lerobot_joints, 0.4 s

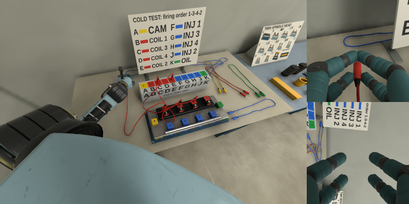R joints 76 96 -60 114 143 -36 -50, 510 -290 1238, 70 69 -21, 8 21 97, 30, tips 19 -23 131, 19 23 131, -19 23 131, -19 -23 131. L joints -22 32 1 136 -15 -67 141, 463 365 932, 79 39 -48, 43 -90 -2, 0, tips 19 5 130, 19 -6 130, -19 -13 132, -19 11 131. Torso joints 705. Base. Head 25 58. Camera 114 28 1391, 48 22 -85, 42 -91 0
{"right_j1.pos": 75.8, "right_j2.pos": 96.3, "right_j3.pos": -60.2, "right_j4.pos": 114.3, "right_j5.pos": 143.4, "right_j6.pos": -35.8, "right_j7.pos": -50.2, "right_grip.pos": 27, "right_thumb_x.pos": 18.6, "right_thumb_y.pos": -23.4, "right_thumb_z.pos": 130.9, "right_index_x.pos": 18.6, "right_index_y.pos": 23.1, "right_index_z.pos": 131.2, "right_middle_x.pos": -18.6, "right_middle_y.pos": 23.1, "right_middle_z.pos": 131.2, "right_ring_x.pos": -18.6, "right_ring_y.pos": -23.1, "right_ring_z.pos": 131.2, "left_j1.pos": -21.8, "left_j2.pos": 32.1, "left_j3.pos": 0.7, "left_j4.pos": 135.6, "left_j5.pos": -14.9, "left_j6.pos": -66.6, "left_j7.pos": 140.6, "left_grip.pos": 0, "left_thumb_x.pos": 18.5, "left_thumb_y.pos": 4.5, "left_thumb_z.pos": 130.3, "left_index_x.pos": 18.6, "left_index_y.pos": -6.2, "left_index_z.pos": 130.1, "left_middle_x.pos": -18.6, "left_middle_y.pos": -12.8, "left_middle_z.pos": 131.5, "left_ring_x.pos": -18.6, "left_ring_y.pos": 11.5, "left_ring_z.pos": 131.2, "t1.pos": 705.5, "forward.pos": 0.0, "left.pos": 0.0, "turn_left.pos": 0.0, "pan.pos": 24.6, "tilt.pos": 58.1}

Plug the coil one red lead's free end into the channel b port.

{"right_j1.pos": 75.9, "right_j2.pos": 96.5, "right_j3.pos": -60.2, "right_j4.pos": 114.4, "right_j5.pos": 143.6, "right_j6.pos": -35.8, "right_j7.pos": -50.4, "right_grip.pos": 27, "right_thumb_x.pos": 18.6, "right_thumb_y.pos": -23.1, "right_thumb_z.pos": 130.2, "right_index_x.pos": 18.6, "right_index_y.pos": 22.7, "right_index_z.pos": 131.3, "right_middle_x.pos": -18.6, "right_middle_y.pos": 22.7, "right_middle_z.pos": 131.3, "right_ring_x.pos": -18.6, "right_ring_y.pos": -22.7, "right_ring_z.pos": 131.3, "left_j1.pos": 8.3, "left_j2.pos": 31.9, "left_j3.pos": -7.1, "left_j4.pos": 130.1, "left_j5.pos": 6.0, "left_j6.pos": -99.9, "left_j7.pos": 127.7, "left_grip.pos": 0, "left_thumb_x.pos": 18.5, "left_thumb_y.pos": -5.2, "left_thumb_z.pos": 125.5, "left_index_x.pos": 18.6, "left_index_y.pos": 8.4, "left_index_z.pos": 122.5, "left_middle_x.pos": -18.6, "left_middle_y.pos": 7.2, "left_middle_z.pos": 121.8, "left_ring_x.pos": -18.6, "left_ring_y.pos": -7.0, "left_ring_z.pos": 122.5, "t1.pos": 705.5, "forward.pos": 0.1, "left.pos": -0.1, "turn_left.pos": 0.0, "pan.pos": 24.6, "tilt.pos": 58.1}
